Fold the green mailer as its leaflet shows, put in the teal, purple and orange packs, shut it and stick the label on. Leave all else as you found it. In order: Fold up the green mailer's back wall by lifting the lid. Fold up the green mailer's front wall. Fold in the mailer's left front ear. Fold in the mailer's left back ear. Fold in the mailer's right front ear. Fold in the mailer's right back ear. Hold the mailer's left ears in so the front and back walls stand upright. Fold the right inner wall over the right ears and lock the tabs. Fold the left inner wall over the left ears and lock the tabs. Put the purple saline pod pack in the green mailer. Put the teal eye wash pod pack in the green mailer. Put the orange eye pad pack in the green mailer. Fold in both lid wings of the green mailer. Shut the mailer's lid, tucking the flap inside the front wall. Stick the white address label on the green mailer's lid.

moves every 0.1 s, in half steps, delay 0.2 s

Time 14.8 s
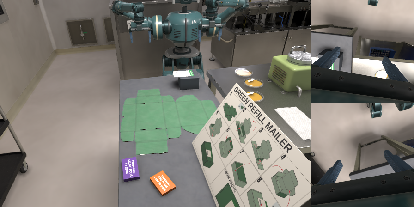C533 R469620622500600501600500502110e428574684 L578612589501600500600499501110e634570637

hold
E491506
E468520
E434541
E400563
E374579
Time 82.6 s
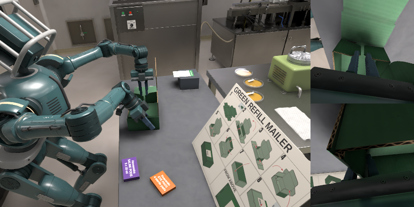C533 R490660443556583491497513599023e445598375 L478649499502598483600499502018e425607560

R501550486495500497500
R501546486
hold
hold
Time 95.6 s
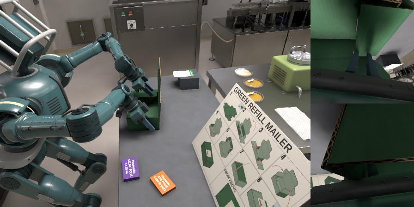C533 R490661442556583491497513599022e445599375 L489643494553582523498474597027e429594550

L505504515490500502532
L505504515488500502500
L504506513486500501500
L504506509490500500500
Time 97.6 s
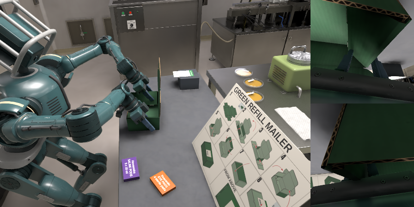C533 R490661442556583491497513599022e445599375 L489652496553584512497487599046e427600556

L502528510498502502490
L503522514498500502472
L503518514e492502512
L503518516503500504500e495496505
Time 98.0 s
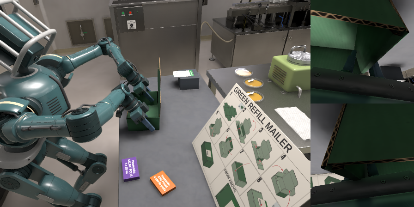C533 R490661442556583491497513599022e445599375 L489655499554583511498488599030e426602558

L503520516e500498500
L503520514e503500495
Le507502493
hold
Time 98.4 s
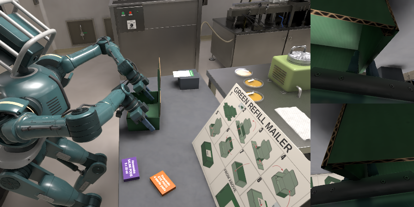C533 R490661442556583491497513599022e445599375 L489655500555583507499492600017e423602561

hold
hold
L503520514507498505509
L503524518509498503500
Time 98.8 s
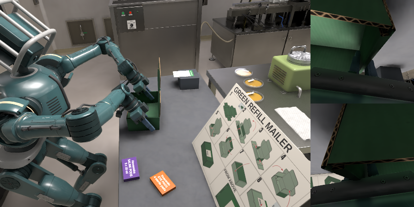C533 R490661442556583491497513599022e445599375 L489655500554583509499490600013e424602561

L503534518508498501500
L502536512507498495500
L503544514507498493500
L503546514505500495500
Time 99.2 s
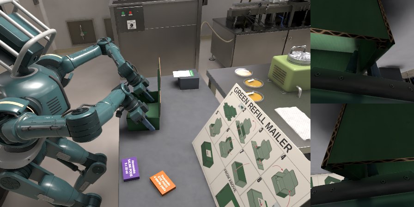C533 R490661442556583491497513599022e445599375 L489658502555583511499487599023e424603561

L501546514504500497500
L501546514
hold
hold
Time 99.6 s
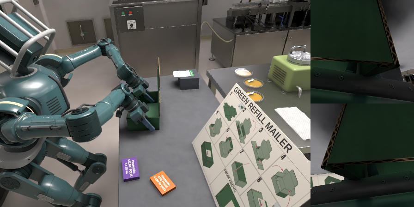C533 R490661442556583491497513599022e445599375 L489660502558581511499487599023e424605561

R502512498511502492518 L498516502489498496518
R497482507524504496500 L496484491477498496500
R489442504520514509500 L494442491482500493500e477480520
R475408498513522526540 L491404497492504491519e478456512
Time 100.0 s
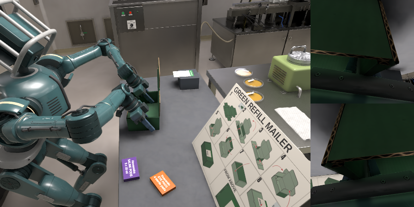C533 R489660443554584496499505600036e444599373 L488659501555583506498495600033e422606563

R458410483508526541540 L472404505501510504500
R449428465508528545500 L457422512503516518500
R455454441508540535500 L453442521502520524500
R466476423508554521500 L457458532503522528500
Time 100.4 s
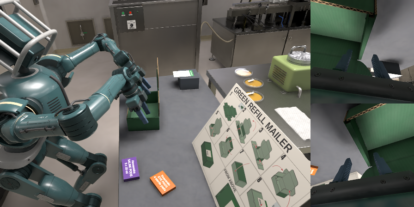C533 R483644441533594495514500599062e442594372 L484642501554584501503497600052e418599565

R477492417504562511500 L475472553503524530500
R483498416503564508500e470496447 L493478570503524530500
R487502417503564504500e468500447 L503482581503524528500
R487502417503564504500e466502449 L503484575505522526500
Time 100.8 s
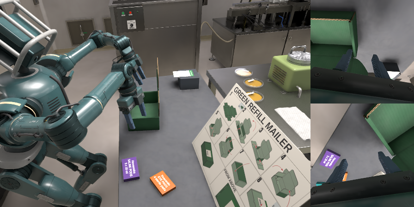C533 R476639422515598490556499583080e436591360 L477633512533594494522498598052e411596571

R487502417503566504500 L502492546503514518500
R487502417503566504500
R487510415502564502500
R487522415502558502500
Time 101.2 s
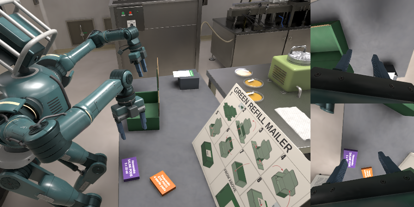C533 R473639405507599487588500548080e428592349 L477631522519598493533501594052e410596572

R488548423502536502500 L500502500
R491566439500516502500
R494550465
hold
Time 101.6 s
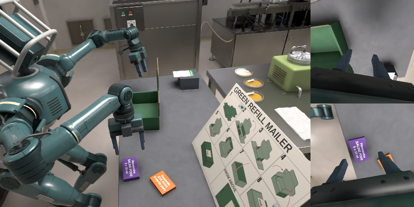C533 R470646390503599486598500521080e422597341 L477631522519598493533500595052e410596572

hold
hold
hold
hold
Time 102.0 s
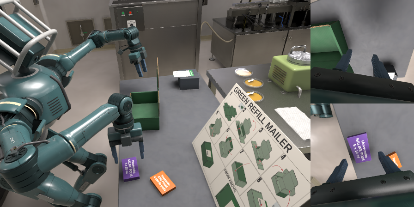C533 R470650387502599486598501520080e419600338 L477631522519598493532500595052e410596572

L498500500
R498498500 L498500502
L498500502
R498500498
hold
L500500500
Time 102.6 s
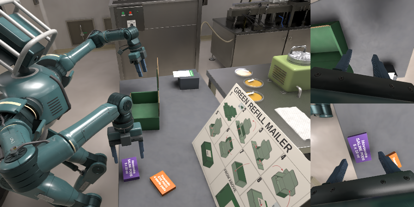C533 R470650387502599486598501520080e419600338 L477631523519598493532500595052e410596572

R500514500
R496548503
R494570503e499518494
R496560501
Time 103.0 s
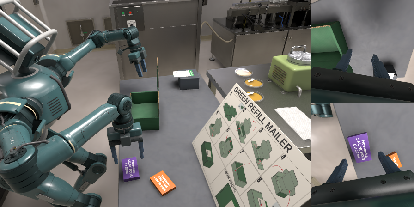C533 R470651387502599486598501520080e419600338 L476631523519598493532500595052e410596572

R500536500502500500471
R500516500
hold
hold
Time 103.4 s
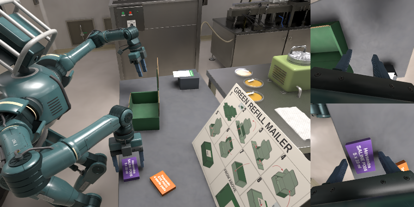C533 R469662387502599486598501520079e419604337 L476631523519598493532500595052e410596572

hold
hold
R500482502500496500500
R501440508500488500495
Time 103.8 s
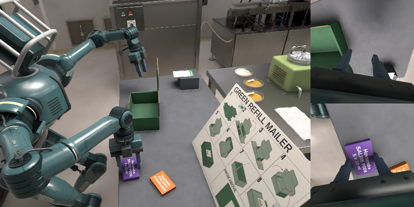C533 R469663387502599487598500520055e419604337 L476631523519598493532500595052e410596572

R505406517500474500500
R505400530498454500500
R508418545498440500500e517460525
R513446569498434500500
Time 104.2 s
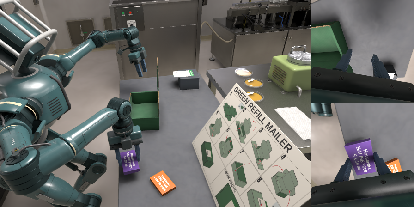C533 R469652389504599487596500530055e420600338 L476631523519598493532500595052e410596572

R516470589500434500500
R519488604500434500500
R520498612500434500500
R519502616500434500500
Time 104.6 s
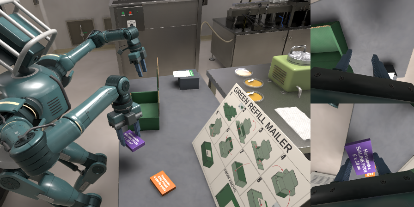C533 R472639403509599490572501569055e426594346 L476631523519598493532500595052e410596572

R519502616500436500500e547490581
R518502619500442498500e542490588
R514502619500452498500e539494592
R509504618502468500500e534498596
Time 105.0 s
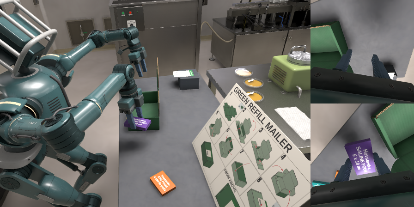C533 R476639427512599495531501595055e437592362 L477631523519598493532500595052e410596572

R505504615502482500500
R500506614502488498500
R500504614500490498500
R502504613500490500500
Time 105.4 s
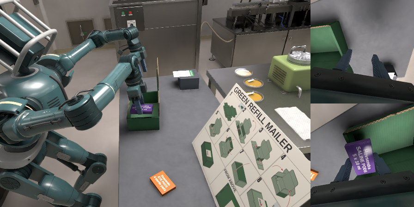C533 R478640452513599499506500600055e445591383 L477631523519598493532500595052e410596572

R502518601500490500500
R500550569
R502576534
R502588512
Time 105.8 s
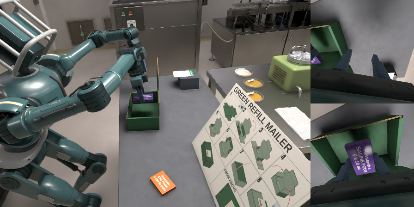C533 R478643478513599499498501600055e446594408 L476631523519598493532500595052e410596572

R501580504502500500500
R500554500
R500528498500500500513
hold
